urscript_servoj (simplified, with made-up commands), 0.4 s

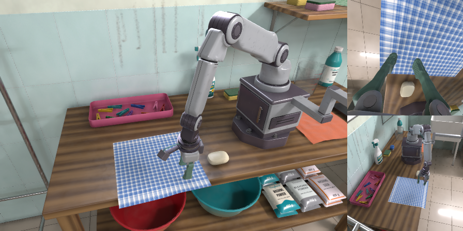R joints -22 60 101 -19 24 47, 390 126 40, -1 -14 -99, -13 -98 14, 39. Camera 607 623 622, -27 -78 -57, -94 33 0
servoj([-0.3790, 1.0520, 1.7634, -0.3252, 0.4117, 0.8177])
rq_move(155)

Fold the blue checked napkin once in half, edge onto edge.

servoj([-0.5465, 1.1504, 1.5045, -0.4800, 0.8213, 1.0598])
rq_move(127)
